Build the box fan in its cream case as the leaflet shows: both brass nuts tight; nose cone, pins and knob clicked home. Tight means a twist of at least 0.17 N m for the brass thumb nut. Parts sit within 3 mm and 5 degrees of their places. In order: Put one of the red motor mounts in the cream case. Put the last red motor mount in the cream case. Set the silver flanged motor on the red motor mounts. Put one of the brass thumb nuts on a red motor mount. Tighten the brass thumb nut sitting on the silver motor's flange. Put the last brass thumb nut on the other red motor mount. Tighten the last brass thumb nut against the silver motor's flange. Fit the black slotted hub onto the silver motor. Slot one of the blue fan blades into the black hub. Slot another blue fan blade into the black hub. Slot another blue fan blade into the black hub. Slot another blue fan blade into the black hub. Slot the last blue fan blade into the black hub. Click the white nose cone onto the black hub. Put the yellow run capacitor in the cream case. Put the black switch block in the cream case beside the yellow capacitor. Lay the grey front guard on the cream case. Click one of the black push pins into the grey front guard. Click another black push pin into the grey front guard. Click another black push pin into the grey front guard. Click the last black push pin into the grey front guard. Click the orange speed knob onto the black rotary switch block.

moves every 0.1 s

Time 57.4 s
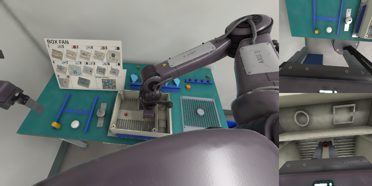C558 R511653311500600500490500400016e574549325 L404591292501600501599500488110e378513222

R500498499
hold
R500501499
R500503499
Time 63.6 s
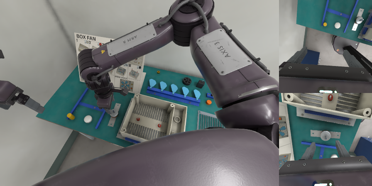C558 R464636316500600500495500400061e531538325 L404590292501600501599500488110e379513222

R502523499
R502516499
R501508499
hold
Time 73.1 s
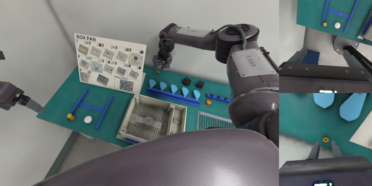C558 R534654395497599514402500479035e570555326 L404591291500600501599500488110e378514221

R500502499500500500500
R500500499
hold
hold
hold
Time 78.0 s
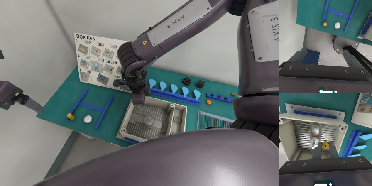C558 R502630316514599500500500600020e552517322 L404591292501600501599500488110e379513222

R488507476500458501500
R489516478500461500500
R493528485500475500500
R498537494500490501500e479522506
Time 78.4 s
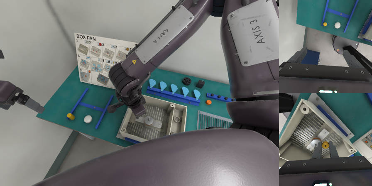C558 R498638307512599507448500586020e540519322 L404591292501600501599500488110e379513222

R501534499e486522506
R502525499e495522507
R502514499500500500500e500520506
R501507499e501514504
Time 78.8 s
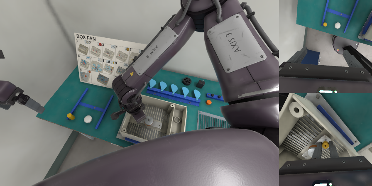C558 R498649307512599507446500584020e537528324 L404591292500600501599500488110e379513222

Re501507502
hold
hold
hold
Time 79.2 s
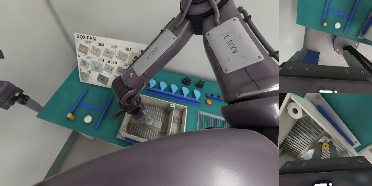C558 R497650307512599507446500584020e537530325 L404591292501600501599500488110e379513222

R501501500e503504502
R501502501e504508503
R501503500e503509503
R501504499e501509502
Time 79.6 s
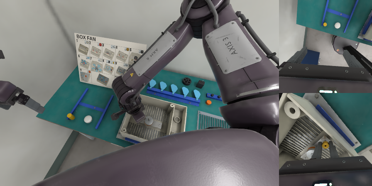C558 R497651307512599507446500584020e538533326 L404591292501600501599500488110e379513222

R501505499e501509502
R501505499e502509502
R501505500e500509501
R501505500e500508501
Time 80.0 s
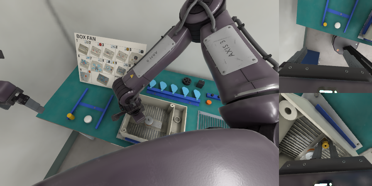C558 R497654307512599507446500584020e539536327 L404591292501600501599500488110e379513222

R501504500e501507501
R501499499
hold
hold
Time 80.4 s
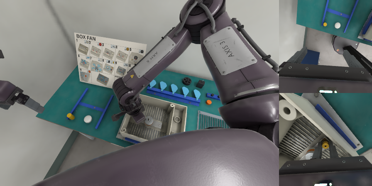C558 R497654307512599507446500584020e539537327 L404590292501600501599500488110e379513222

hold
hold
hold
R501499500500500500510
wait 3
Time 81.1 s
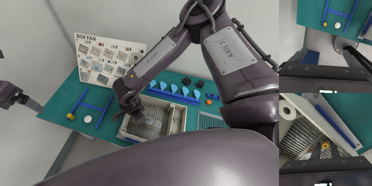C558 R497654307512599507446500584030e539537327 L404590292501600501599500488110e379513222

hold
R501500499499500502500
R501501499497500505500
R501501499495500507500e527508504
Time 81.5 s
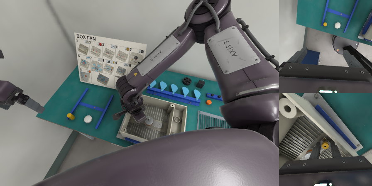C558 R498654307507600504446500584030e543537328 L404591292501600501599499488110e379513222

R501500499495500508500
R501500499497500506500e523508502
R501500500499500503500
hold
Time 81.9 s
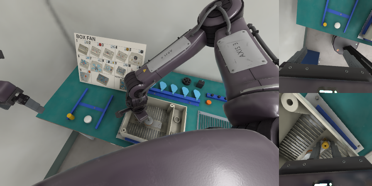C558 R497655307500600500446500584030e552541328 L404591292500600501599500488110e378513222

R501499499500500500470
R501499499
hold
hold
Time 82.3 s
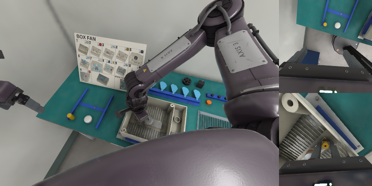C558 R497655307500600500446500584020e553541328 L404591292501600501599499488110e379513222

hold
hold
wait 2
R501500500500523500500
R501500500500545500500
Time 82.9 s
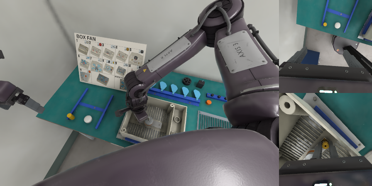C558 R497655307500600500459500591019e553542329 L404591292501600501599500488110e379513222

R501500500500552500500
R501500499500553500500
R501500499500553500500e506511500 Le501499503
R501500499500552500500
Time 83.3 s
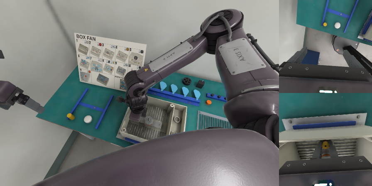C558 R497655307500600500528500596019e557548329 L404591292501600501599500488110e379513222

R501500499500553500500
R501500499500553500500
R501500499500553500500e504510499
R501500499500553500500
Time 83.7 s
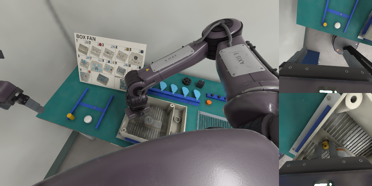C558 R497655307500600500593500536019e560553328 L404591292501600501599500488110e379513222

R501500499500552500500
R501500499500553500500
R500500499500553500500
R500500499500553500500e502508499
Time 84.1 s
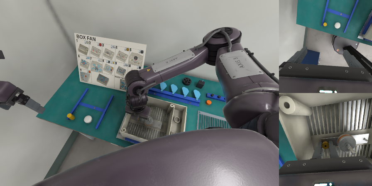C558 R497655307500600500590500457019e562558327 L404591292501600501599500488110e378513222

R500500499500553500500e497497501
R500500499500552500500
R500500499500552500500e501506499
R501500499500553500500e498499500
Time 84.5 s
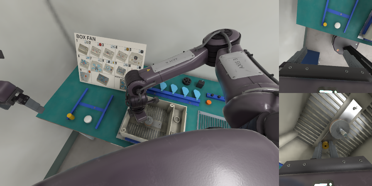C558 R497655307500600500541500409019e562559327 L404591292501600501599500488110e379513222

R501500499500553500500e498496501
R500500499500553500500
R500500499500553500500e500499501
R500500500500553501500e499498500
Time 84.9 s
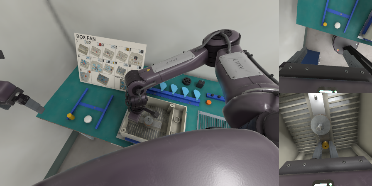C558 R497655307500600500452500412019e562558328 L404591292501600501599500488110e378513222

R501500500500551500500
R501500500500546500510
R501500500500530501509
R501500500500513500500e500501500
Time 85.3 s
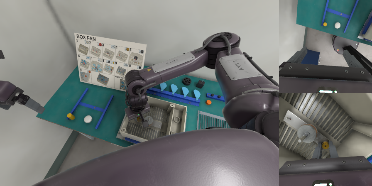C558 R497655307500600500409500459022e564561327 L404591292501600501599500488110e379513222

hold
R500499499
hold
hold
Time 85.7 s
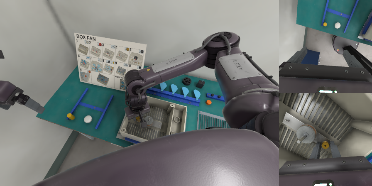C558 R497655307500600500408500462028e563561327 L404591292501600501599500488110e379513222

hold
hold
R501500499500476501500
R501500499500452501500e497489502
R502499499500445500500
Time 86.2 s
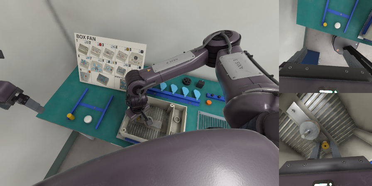C558 R497655307500600500427500432028e562559327 L404591292501600501599500488110e379513222

R501499500501444500500
R501499500501444500500
R501499499500444500500e495488502
R501500499500444500500
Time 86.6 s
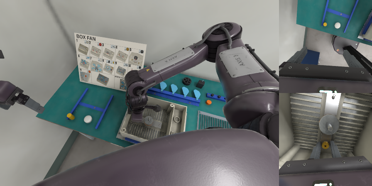C558 R497655307500600500505500400028e560554328 L404591292501600501599500488110e379513222

R501500499500444500500e493486502
R501499499500444500500
R501499500500445500500
R501500500500444500500e491487501
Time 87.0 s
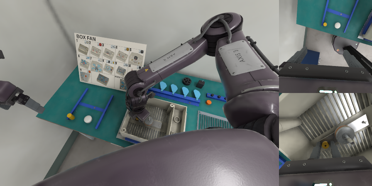C558 R497655307500600500579500438028e557549329 L404591292501600501599500488110e379513222

R501500499500444501500 Le500500502
R501499499501444501500
R502499499501444500500e489486499
R501498500500444500500e491489499
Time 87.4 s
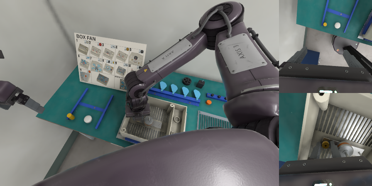C558 R497655307500600501598500520028e554542329 L404591292501600501599500488110e378513222

R501500500500444500500e499497500
R501500500500445500500
R501500500500444500500e499501500
R500499499500444501500
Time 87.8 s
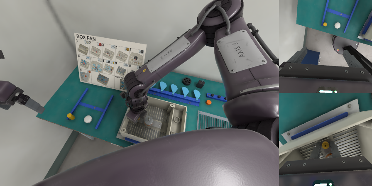C558 R497655307500600500549500587028e552541328 L404591292501600501599500488110e379513222

R501499499500445501500e503503500
R501499500500444500500
R502500499500444500500e500502500
R501499499500444500500
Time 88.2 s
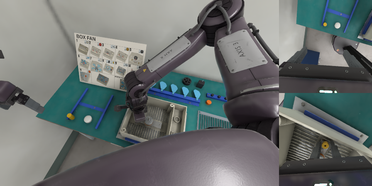C558 R497655307500600500466500594028e553541328 L404591292501600501599500488110e379513222

R501500499500444500500e500504500
R500500500500444500500
R501500499500444500500
R501499500500446501500
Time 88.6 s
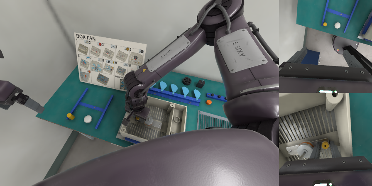C558 R497655307500600500406500535028e551539328 L404590292501600501599500488110e379513222

R502499499500451500472
R502499499500469500500
R501499499500487500500
hold
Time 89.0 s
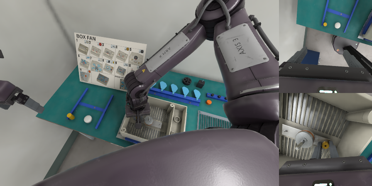C558 R497654307500600500401500486021e549535328 L404590292501600501599500488110e379513222

hold
R501500499500500500500
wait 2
R501500499500524500500
R501500499500548500500
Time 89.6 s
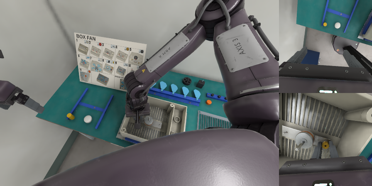C558 R497654307500600500400500490021e550536328 L404590292501600501599500488110e379513222

R501500500500555500500
R501500500500555500500
R501500499500555500500e507514501
R501500499500556500500
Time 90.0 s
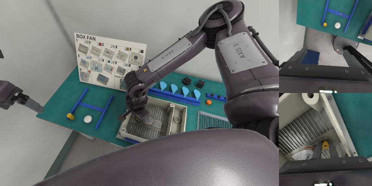C558 R497654307500600500434500575021e554543329 L404590292501600501599500488110e379513222

R501500499500556500500
R501500499500555500500
R501500499500555500500e506512500
R501500499500556500500
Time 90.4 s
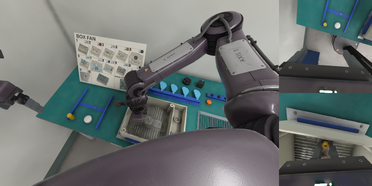C558 R497655307500600500514500599021e558549329 L404591292501600501599500488110e379513222

R501500499500556500500
R501500499500556500500
R501500499500555500500e505511499
R501500499500555500500
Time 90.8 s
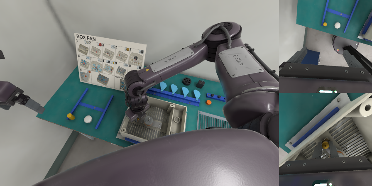C558 R497655307500600500584500555021e561555328 L404591291501600501599499488110e378513222

R501500499500556500500
R501500499500553500500e505509499
R501500499500540500500
R501500499500526500500
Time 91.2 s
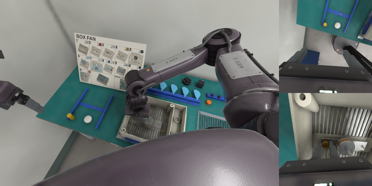C558 R497655307500600500598500482021e562559327 L404591292501600501599500488110e378513222

R501500499500519500500
R501500499500518500500e499497501
R501500499500518500500e497492502
R501500499500521500500
